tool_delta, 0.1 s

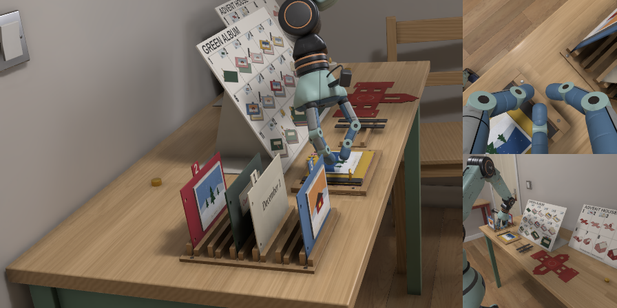R 133 428 1073, 13 89 -44, -99 14 0, 17, tips 0 -16 146, 14 8 147, -14 8 147. Base. Camera 503, -4 35 93, 99 11 0

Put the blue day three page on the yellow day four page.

R509501500484513483501t500500500i500500500m500500500
